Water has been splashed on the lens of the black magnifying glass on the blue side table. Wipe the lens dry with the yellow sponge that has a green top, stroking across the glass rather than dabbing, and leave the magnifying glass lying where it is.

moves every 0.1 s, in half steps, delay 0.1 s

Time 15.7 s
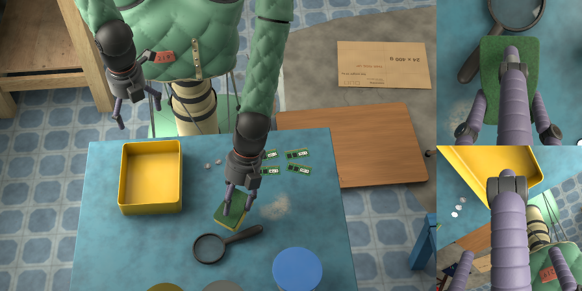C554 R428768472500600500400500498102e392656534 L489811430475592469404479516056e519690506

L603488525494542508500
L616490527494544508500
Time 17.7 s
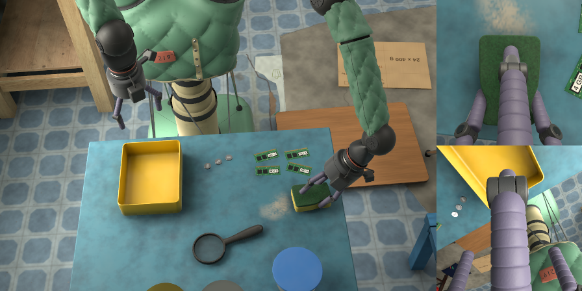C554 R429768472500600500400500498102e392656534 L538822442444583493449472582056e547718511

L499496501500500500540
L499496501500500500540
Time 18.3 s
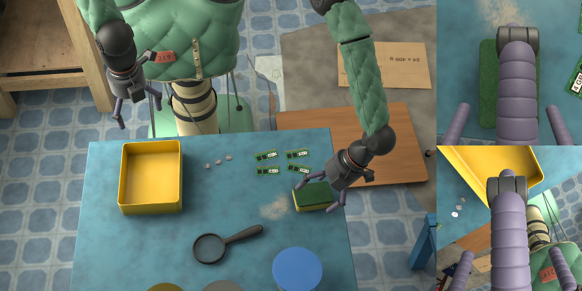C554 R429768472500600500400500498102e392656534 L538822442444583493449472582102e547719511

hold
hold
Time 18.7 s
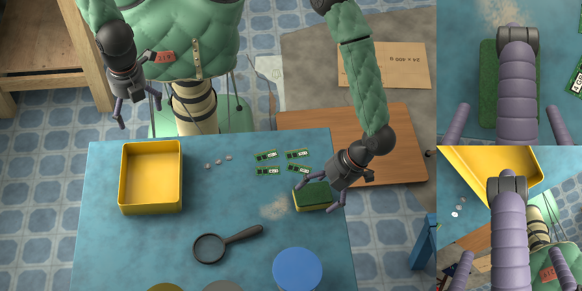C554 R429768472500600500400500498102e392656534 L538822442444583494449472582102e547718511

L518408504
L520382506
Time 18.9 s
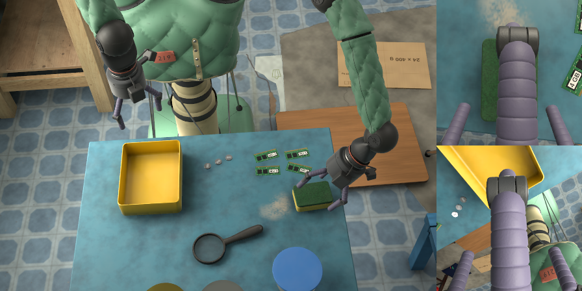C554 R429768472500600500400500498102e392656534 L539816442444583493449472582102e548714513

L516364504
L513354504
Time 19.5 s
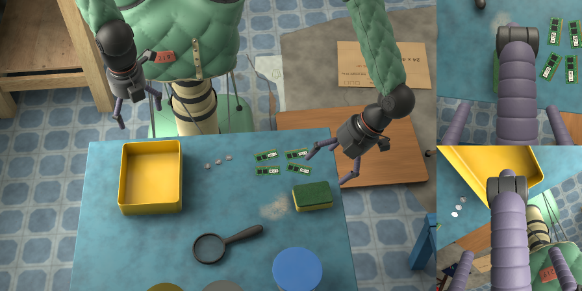C554 R429768472500600500400500498102e392656534 L542784442445583493449473582102e547692519

L497422503
hold
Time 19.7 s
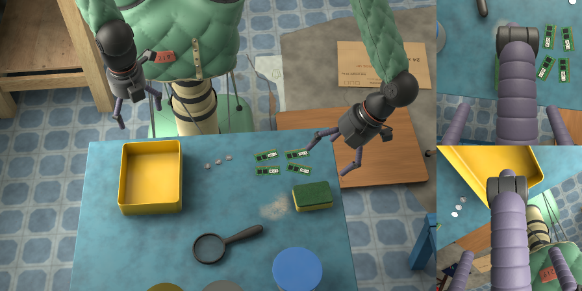C554 R429768472500600500400500498102e392656534 L542777442445583493449473581102e547688520

L497480503
hold
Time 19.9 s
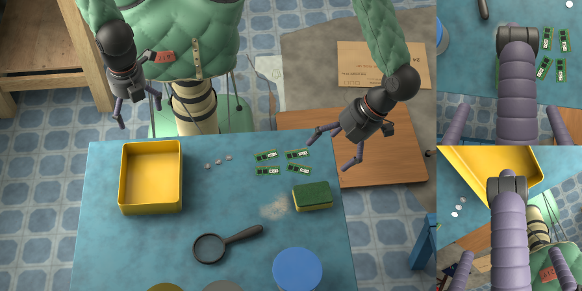C554 R429768472500600500400500498102e392656534 L542775442445583493449473581102e546687521

hold
hold
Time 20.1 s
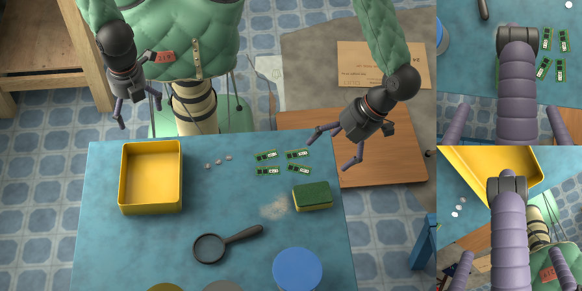C554 R429768472500600500400500498102e392656534 L542775442444583493449472581102e546687521

hold
hold
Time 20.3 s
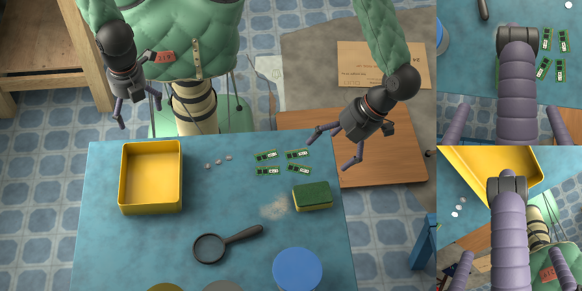C554 R429768472500600500400500498102e392656534 L542775442444583493449473581102e546687521

hold
hold
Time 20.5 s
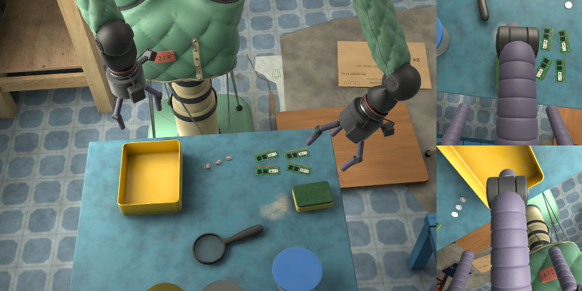C554 R429768472500600500400500498102e392656534 L542775442444583493449472581102e546687521

hold
hold
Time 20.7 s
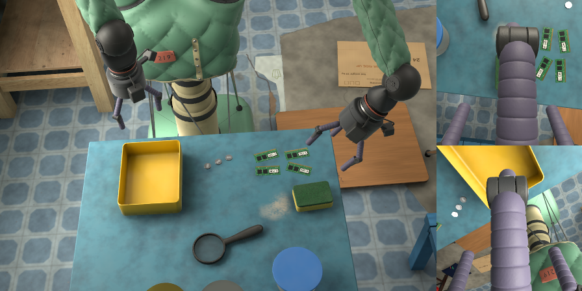C554 R429768472500600500400500498102e392656534 L542775442444583493449472581102e546687521

hold
hold
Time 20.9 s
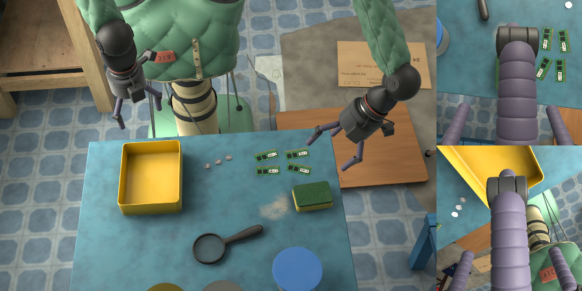C554 R429768472500600500400500498102e392656534 L542775442444583493449472581102e546687521

hold
hold
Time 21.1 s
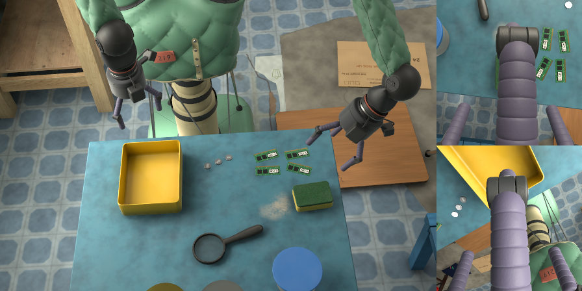C554 R429768472500600500400500498102e392656534 L542775442444583493449472581102e546687521

hold
hold
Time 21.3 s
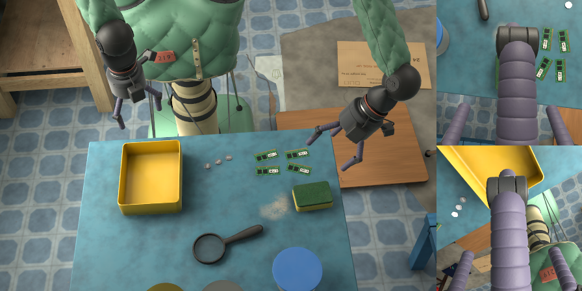C554 R429768472500600500400500498102e392656534 L542775442444583493449472581102e546687521

hold
hold
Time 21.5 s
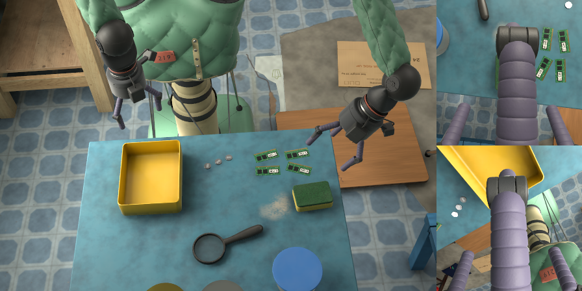C554 R429768472500600500400500498102e392656534 L542775442444583493449472581102e546687521

done
